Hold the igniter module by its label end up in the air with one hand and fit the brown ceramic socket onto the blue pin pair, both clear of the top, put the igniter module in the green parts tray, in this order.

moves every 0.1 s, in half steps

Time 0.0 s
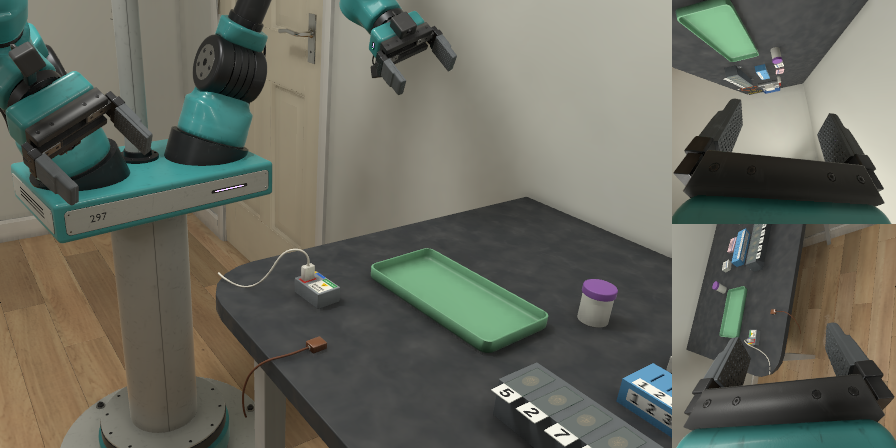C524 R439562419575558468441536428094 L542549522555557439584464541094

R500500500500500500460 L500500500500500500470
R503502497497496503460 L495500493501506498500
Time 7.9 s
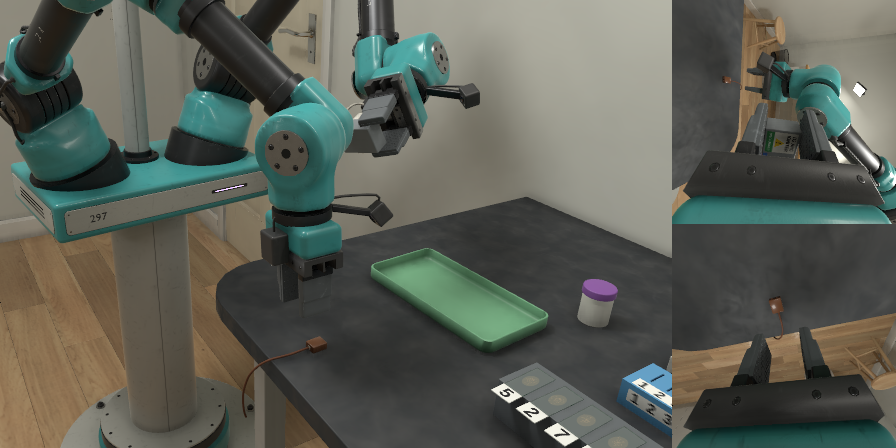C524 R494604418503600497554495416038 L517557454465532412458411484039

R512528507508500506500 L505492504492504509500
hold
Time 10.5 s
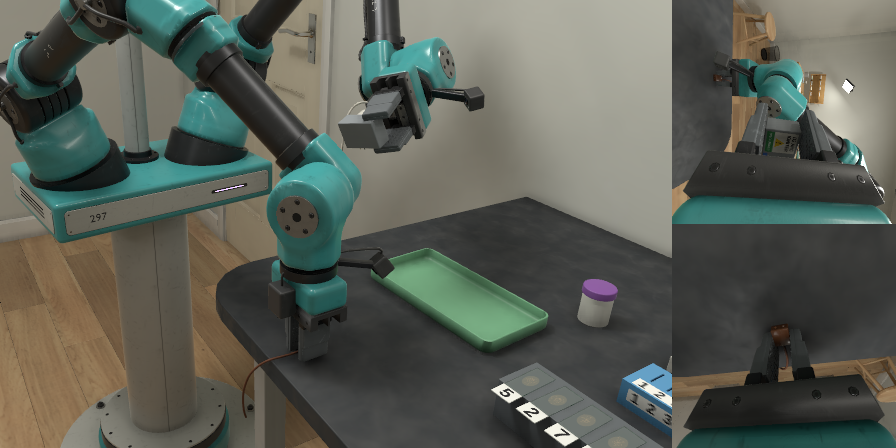C524 R494620418500600500556500417018 L518556454462528412462408488039

hold
hold
R502474504
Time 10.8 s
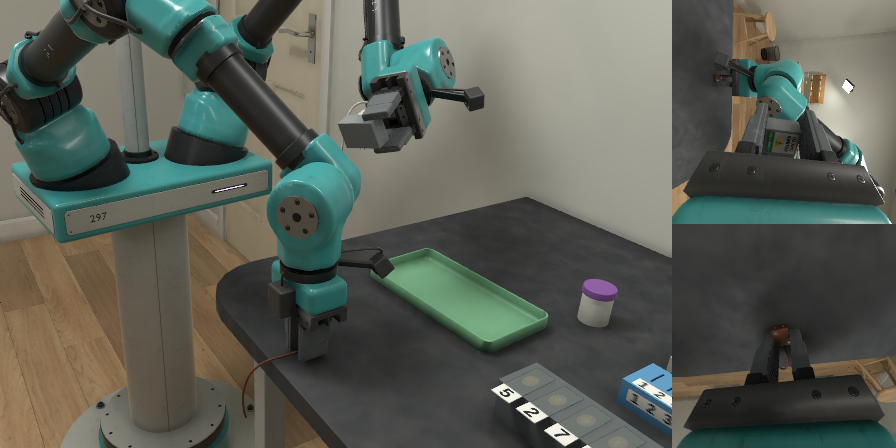C524 R494620418500600500556500417018 L518556454462528412462408488039

R504450508501500498500
R507446514507498488500
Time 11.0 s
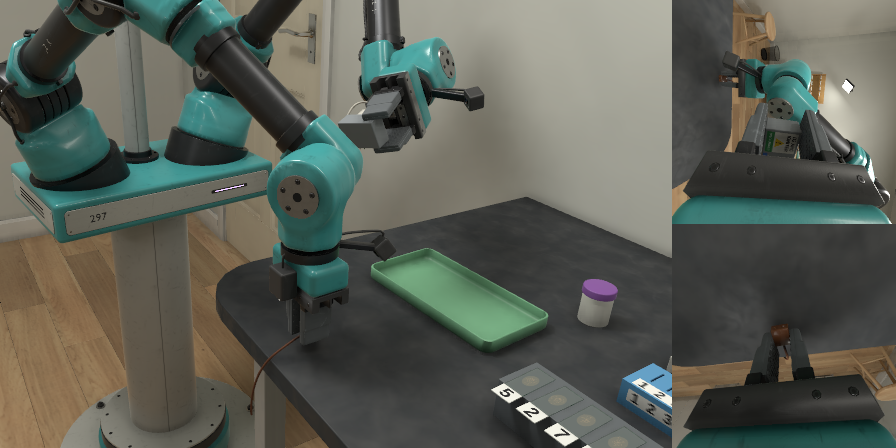C524 R495613419502600501556500417018 L518556454462528412462408488039

R510460516515494479500
R513464519520492472500
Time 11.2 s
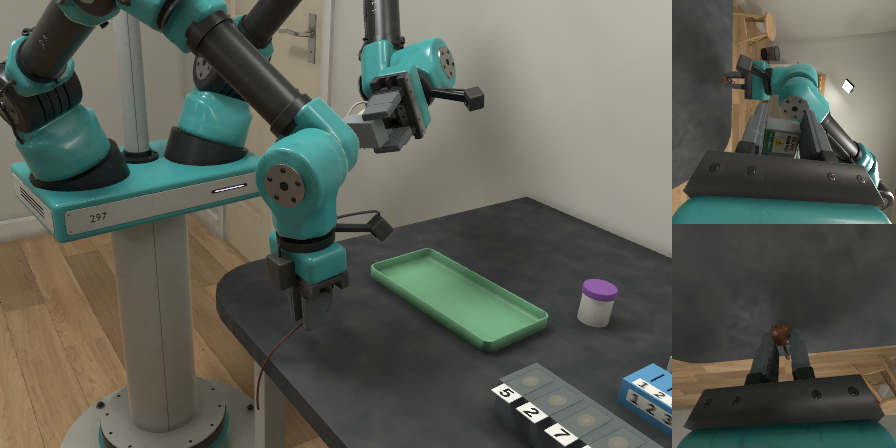C524 R496609421511599507559500419018 L518556454462528412462408488039

R514466521523492472500
R514470524523494472500
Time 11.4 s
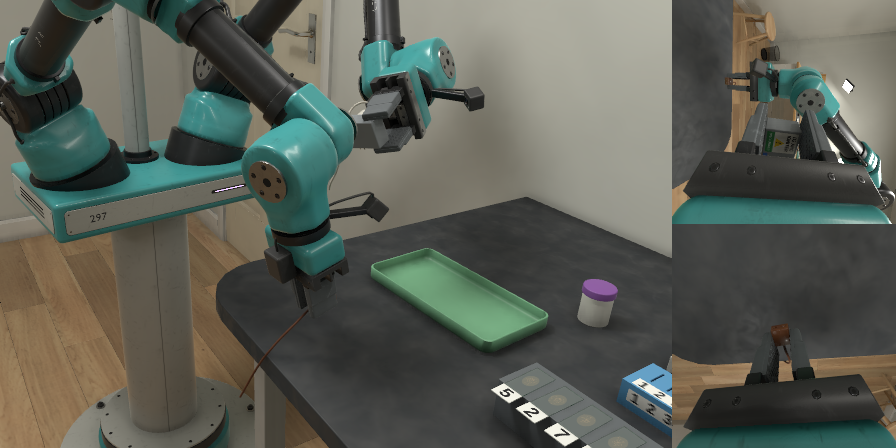C524 R498605424521597516561500420018 L518556454462528412462408488039

R515472525521494471500
R517474527523492469500
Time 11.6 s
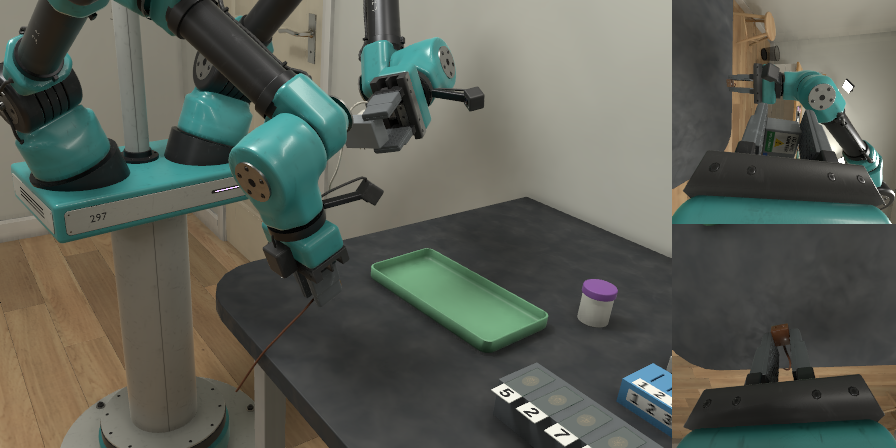C524 R499603427531592524562500422018 L518556454462528412462408488039

R518474528523492469500
R519474531524492471500
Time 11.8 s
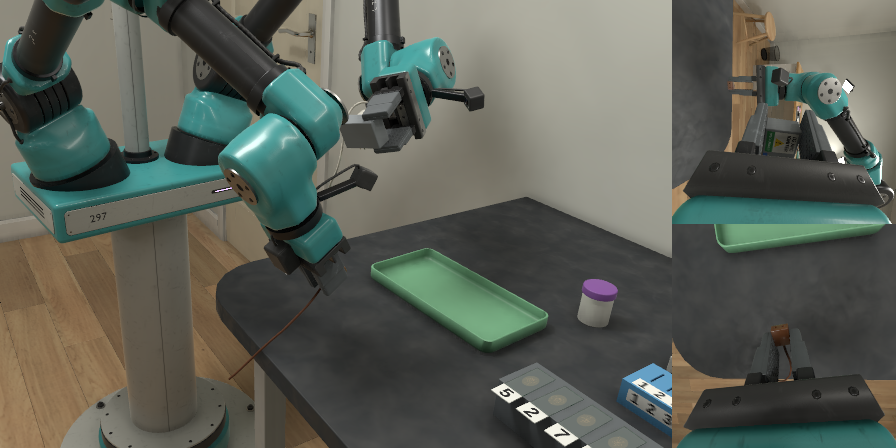C524 R501600430540586533565499424018 L518556454462528412462408488039

R517474532524492471500
R517478532521492471500
